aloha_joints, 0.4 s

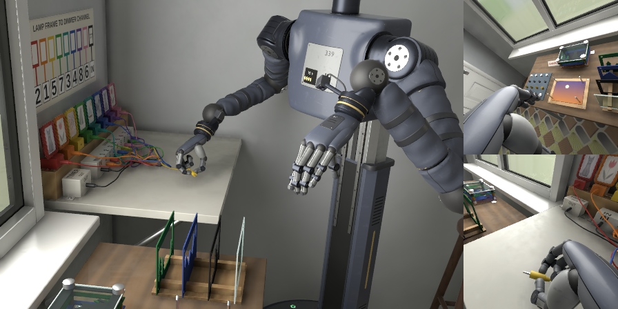R joints -50 36 17 126 49 -33 27, 308 -310 31, 13 48 -86, 96 -26 0, 0, tips 18 35 106, 19 57 108, 7 44 63, -10 42 57, -22 41 51. L joints 17 45 2 139 45 -107 33, 422 292 260, 0 0 -100, -100 0 0, 96, tips 15 12 123, 21 -106 124, 4 -106 125, -13 -107 122, -28 -104 102. Torso joints 755. Base. Camera 1149 934 646, -59 -74 -34, -79 61 5
[0.294, 0.780, 0.033, 2.430, 0.779, -1.870, 0.573, 1.00, 0.015, 0.012, 0.123, 0.021, -0.106, 0.124, 0.004, -0.106, 0.125, -0.013, -0.107, 0.122, -0.028, -0.104, 0.102, -0.874, 0.629, 0.297, 2.193, 0.863, -0.578, 0.464, 0.00, 0.018, 0.035, 0.106, 0.019, 0.057, 0.108, 0.007, 0.044, 0.063, -0.010, 0.042, 0.057, -0.022, 0.041, 0.051, 0.755, 0.000, 0.000, 0.000]

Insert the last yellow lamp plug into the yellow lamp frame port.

[0.294, 0.780, 0.032, 2.429, 0.778, -1.869, 0.572, 1.00, 0.015, 0.012, 0.123, 0.021, -0.106, 0.124, 0.004, -0.106, 0.125, -0.013, -0.107, 0.122, -0.028, -0.104, 0.102, -0.611, 0.249, 0.412, 2.290, 0.359, -0.958, 0.861, 0.00, 0.019, 0.040, 0.104, 0.020, 0.052, 0.105, 0.007, 0.044, 0.063, -0.010, 0.043, 0.056, -0.021, 0.041, 0.052, 0.755, 0.000, 0.000, 0.000]
